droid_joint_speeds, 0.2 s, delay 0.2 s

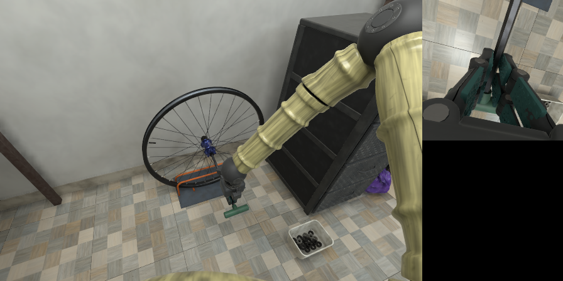R joints 117 7 32 120 -106 -34 86, 600 -17 294, 19 -1 -98, 44 -90 9, 11. Torso joints 173. Base. Head 7 42. Camera 133 10 1028, 74 9 -67, 12 -99 0

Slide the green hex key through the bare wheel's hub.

[0.03, 0.00, 0.05, -0.07, 0.41, -0.09, -0.36, 0.99, 0.007, 0.000, 0.000, 0.00, 0.00, 0.00]
